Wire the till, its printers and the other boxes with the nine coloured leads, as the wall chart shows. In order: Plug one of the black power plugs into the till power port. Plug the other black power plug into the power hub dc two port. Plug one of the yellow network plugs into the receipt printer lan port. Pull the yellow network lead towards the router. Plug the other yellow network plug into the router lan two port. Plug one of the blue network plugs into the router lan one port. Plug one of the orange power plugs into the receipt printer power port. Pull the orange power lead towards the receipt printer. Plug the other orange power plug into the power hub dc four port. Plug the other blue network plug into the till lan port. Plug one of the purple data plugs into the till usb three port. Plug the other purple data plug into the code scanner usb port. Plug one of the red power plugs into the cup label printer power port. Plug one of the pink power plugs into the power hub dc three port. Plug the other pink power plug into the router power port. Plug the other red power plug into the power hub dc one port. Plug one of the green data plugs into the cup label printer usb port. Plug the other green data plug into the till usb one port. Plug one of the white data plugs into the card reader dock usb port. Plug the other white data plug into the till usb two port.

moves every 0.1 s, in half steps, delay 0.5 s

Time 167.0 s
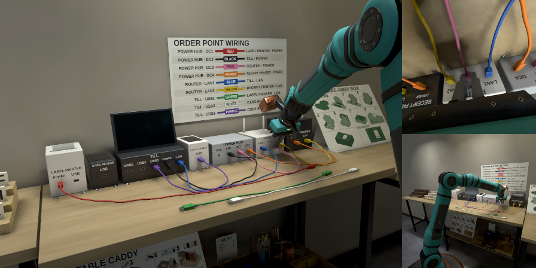C511 R566571541474581553411500455018

R533446429498520499500
R537448420498530499500
R537458422498538499500
R532472435498544499500
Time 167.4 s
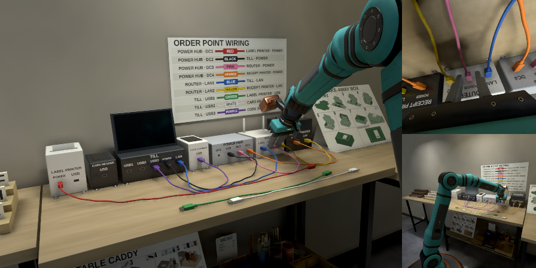C511 R566570540474581552411500455028

R525484449500548500500
R520492461500550500500
R517496465500550500500
R515496468500550498500
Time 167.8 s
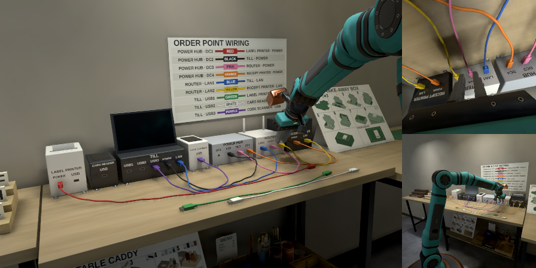C511 R572563530480581554406500465018

R515496468500550498500
R515498468501552498500
R515498468502552500500
R515498466500552500500
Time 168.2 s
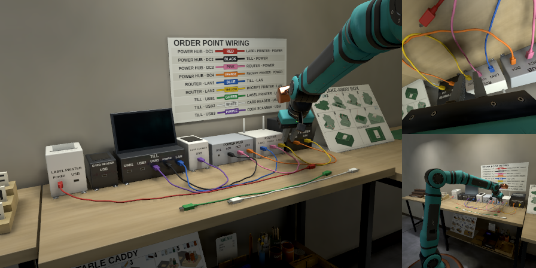C511 R576561522494582557400500490018

R515496468500550500500
R517496467500550500500
R515498468500550498500
R517498465500552500500
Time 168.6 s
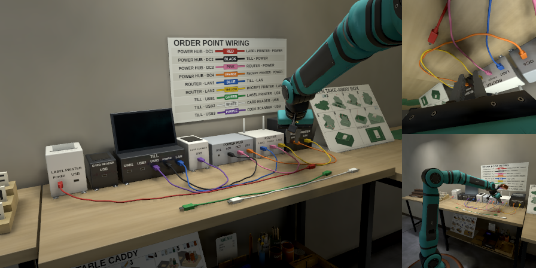C511 R578561518510582557402500518018

R515498466500552500500
R515500466500550500500
R516502463500550498500
R520510461500548498500
